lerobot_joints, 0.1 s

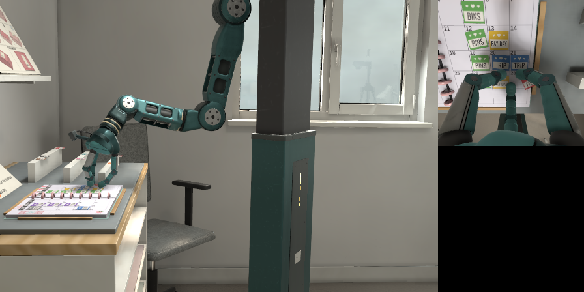R joints -48 5 98 29 -65 125, 332 346 901, 18 14 -97, 11 -99 -12, 20, tips 0 -18 152, 16 9 153, -16 9 152. Torso joints 794. Base. Camera -801 1477 1205, 52 -84 -12, -85 -53 2
{"j1.pos": -48.3, "j2.pos": 5.4, "j3.pos": 97.8, "j4.pos": 29.3, "j5.pos": -64.9, "j6.pos": 125.1, "grip.pos": 13, "thumb_x.pos": 0.0, "thumb_y.pos": -18.1, "thumb_z.pos": 152.1, "index_x.pos": 16.0, "index_y.pos": 9.3, "index_z.pos": 152.7, "middle_x.pos": -15.5, "middle_y.pos": 9.0, "middle_z.pos": 152.3, "t1.pos": 794.2, "forward.pos": 0.0, "left.pos": 0.0, "turn_left.pos": 0.0}

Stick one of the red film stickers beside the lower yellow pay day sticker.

{"j1.pos": -48.4, "j2.pos": 5.4, "j3.pos": 97.4, "j4.pos": 29.2, "j5.pos": -64.8, "j6.pos": 124.8, "grip.pos": 16, "thumb_x.pos": 0.0, "thumb_y.pos": -17.8, "thumb_z.pos": 152.0, "index_x.pos": 16.0, "index_y.pos": 8.8, "index_z.pos": 152.6, "middle_x.pos": -20.2, "middle_y.pos": 11.8, "middle_z.pos": 154.0, "t1.pos": 794.1, "forward.pos": -0.1, "left.pos": 0.0, "turn_left.pos": 0.0}
